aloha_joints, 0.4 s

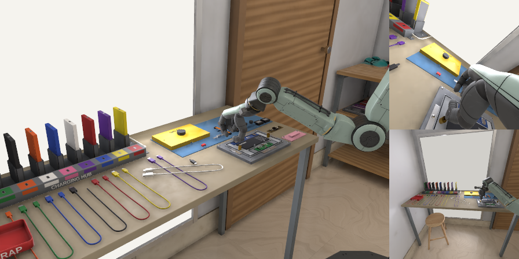R joints 13 11 105 -25 -83 35, 608 -198 840, 4 -6 -100, 60 -79 7, 11, tips 22 35 129, 24 78 131, 8 52 90, -13 49 79. Torso joints 619. Base. Camera 767 991 1388, -2 -92 -39, -100 1 1
[0.227, 0.199, 1.835, -0.437, -1.456, 0.613, 0.10, 0.022, 0.035, 0.129, 0.024, 0.078, 0.131, 0.008, 0.052, 0.090, -0.013, 0.049, 0.079, 0.619, 0.000, 0.000, 0.000]

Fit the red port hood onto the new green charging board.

[0.211, 0.383, 1.535, -0.460, -1.351, 0.687, 0.10, 0.022, 0.034, 0.129, 0.024, 0.078, 0.131, 0.008, 0.052, 0.089, -0.014, 0.049, 0.079, 0.619, 0.000, 0.000, 0.000]
